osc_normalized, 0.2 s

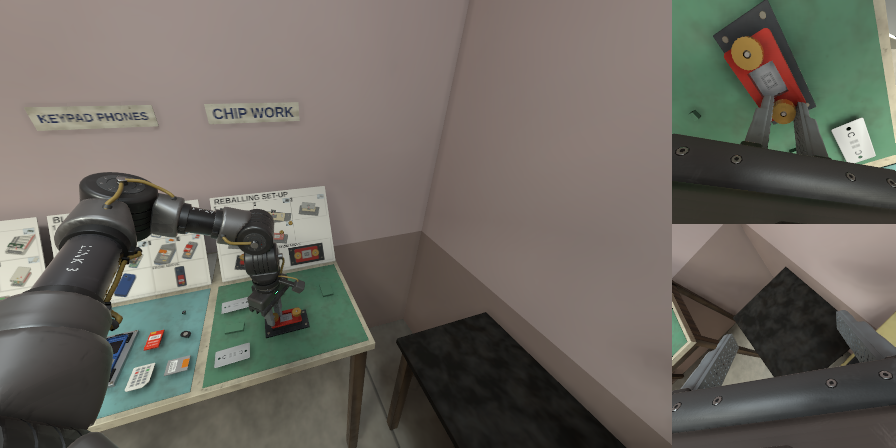R 479 -417 292, 71 25 -66, 19 -97 -16, 110. L 481 382 43, 1 0 -100, -100 -1 -1, 24. Base. Camera 133 37 609, 79 35 -50, 41 -91 0

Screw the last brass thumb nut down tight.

[0.000, 0.000, 0.000, 0.000, 0.000, 0.000, -1.00, 0.005, 0.001, 0.000, 0.000, -0.001, -0.008, 0.74, 0.000, 0.000, 0.000]
